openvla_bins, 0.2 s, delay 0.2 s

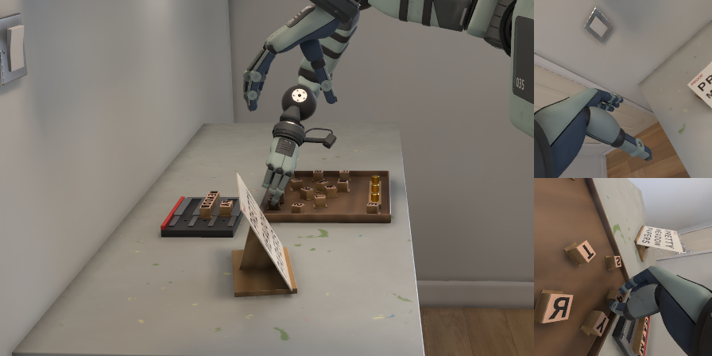R 15 41 1726, -30 91 28, -8 27 -96, 5, tips 13 27 104, 13 52 105, 5 37 59, -8 34 52. L 31 -100 1113, 4 96 27, 100 -6 8, 81, tips 13 10 103, 18 -89 104, 3 -89 105, -11 -90 102. Base. Camera 540, -4 -96 -28

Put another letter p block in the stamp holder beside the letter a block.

128 124 127 128 128 128 0 128 128 128 128 128 128 128 128 127 128 128 127 128 128 128 128 128 128 255 128 128 128 128 128 128 128 128 128 128 128 128 128 128 128
